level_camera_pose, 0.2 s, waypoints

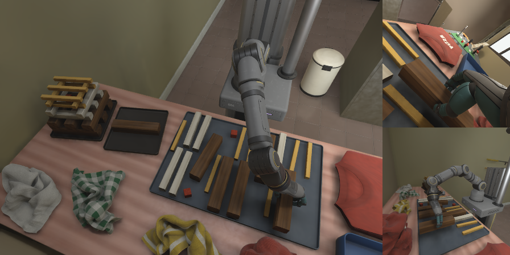R 267 722 269, 0 100 0, 94 0 -34, 37, tips 13 15 104, 17 64 105, 3 65 105. Base. Camera 790, -3 80 60, 100 3 0
R567681317500600500594500466037t500500500i500500500m500500500 B500500500

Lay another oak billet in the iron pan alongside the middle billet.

R557670322500600500590500456022t501523495i500485497m501492498
